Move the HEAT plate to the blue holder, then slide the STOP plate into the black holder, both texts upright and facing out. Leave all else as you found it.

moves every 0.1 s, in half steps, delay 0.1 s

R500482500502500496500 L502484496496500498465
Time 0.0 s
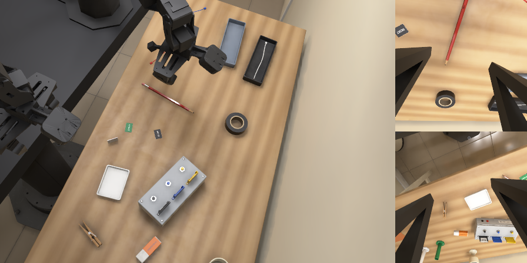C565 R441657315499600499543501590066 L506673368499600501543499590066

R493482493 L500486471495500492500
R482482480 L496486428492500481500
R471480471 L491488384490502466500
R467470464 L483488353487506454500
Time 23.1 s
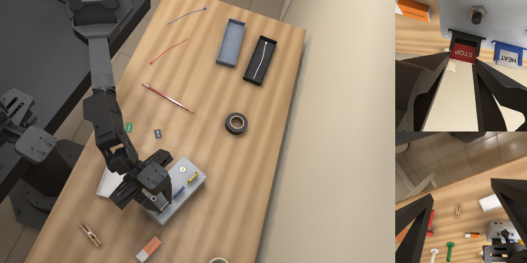C565 R433658307498600498543502590066 L506685287553567448569502572026

L500492500498500501516
hold
hold
hold
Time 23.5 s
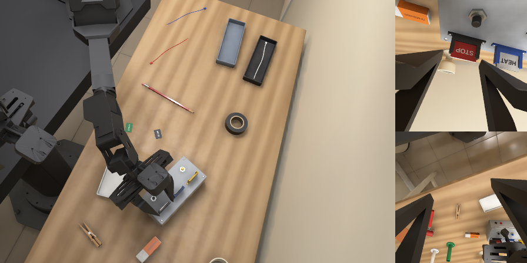C565 R433658307498600498543502590066 L505686287552568448569502572042

L502484499
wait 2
L494442502494500499500
L488398508492502498500
L489356534489500498500
L491318563485500495500
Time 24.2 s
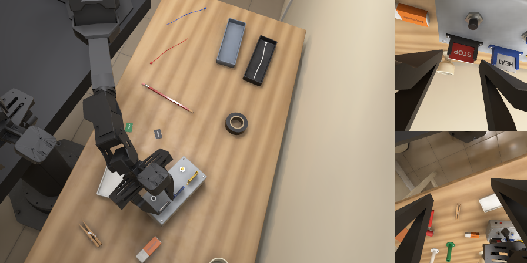C565 R433657307498600498543502590066 L505685288552569449569501572042

L496316593
L503342603
L507392584
L511428553
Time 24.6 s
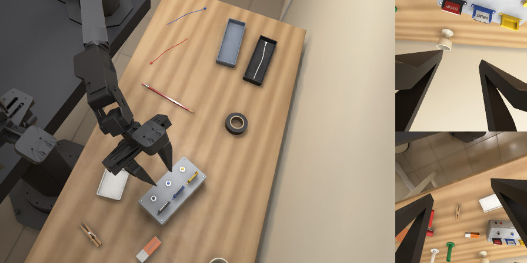C565 R433657307498600498543502590066 L503665301552567447569504572042

hold
hold
hold
hold
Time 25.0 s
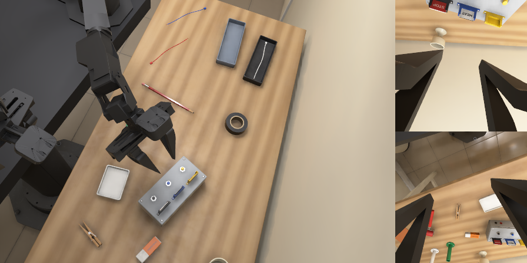C565 R433657307498600498543502590066 L505664305552567448569503573042

hold
hold
hold
hold
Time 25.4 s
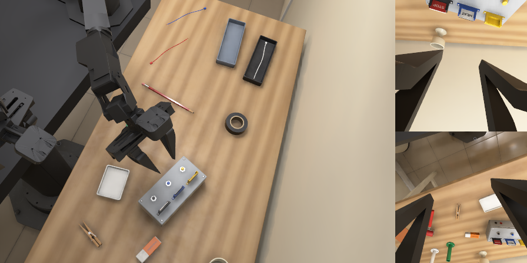C565 R433657307498600498543502590066 L505664305552567448569503573042

hold
hold
hold
